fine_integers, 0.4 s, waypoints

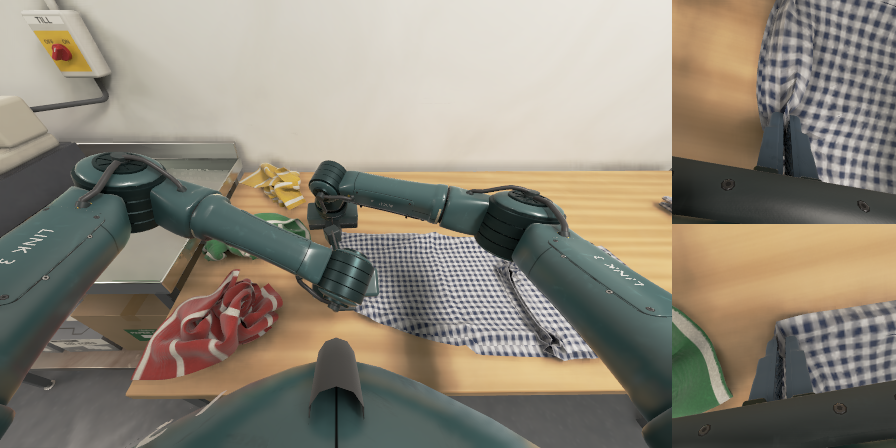R 539 3 839, 25 -6 -97, 1 -100 6, 6. L 386 -18 839, 48 -3 -88, 1 -100 4, 4. Base. Head 0 43. Camera 111 0 1282, 73 0 -68, 0 -100 0
53851,263,83912,30575,197,3895,571,38640,-1798,83929,30109,369,7692,417,0,0,0,14,7519

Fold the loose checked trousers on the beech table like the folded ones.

54038,-37,84408,30546,185,3886,441,38651,-1892,84524,30066,410,7550,0,-1,-18,0,19,7519
